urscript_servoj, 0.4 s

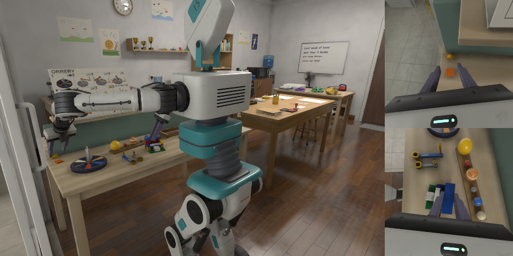R joints 82 22 -95 93 -94 54 -9, 479 52 62, 10 46 -88, 98 -20 0, 31. L joints 90 65 -110 75 -105 39 33, 625 529 66, 57 14 -81, 23 -97 -1, 54. Torso joints 315. Base. Camera -613 667 517, 73 -62 -30, -65 -76 0
servoj([1.4233, 0.3925, -1.6626, 1.6160, -1.6393, 0.9446, -0.1581]) # right
rq_move(194) # right
servoj([1.5751, 1.1400, -1.9278, 1.3022, -1.8251, 0.6744, 0.5847]) # left
rq_move(148) # left
set_torso([0.315])
set_base([0.000, 0.000, 0.0000])

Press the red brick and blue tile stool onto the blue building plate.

servoj([1.4249, 0.3957, -1.6610, 1.6240, -1.6430, 0.9461, -0.1523]) # right
rq_move(172) # right
servoj([1.5773, 1.1409, -1.9271, 1.3036, -1.8246, 0.6769, 0.5837]) # left
set_base([0.000, 0.000, 0.0001])
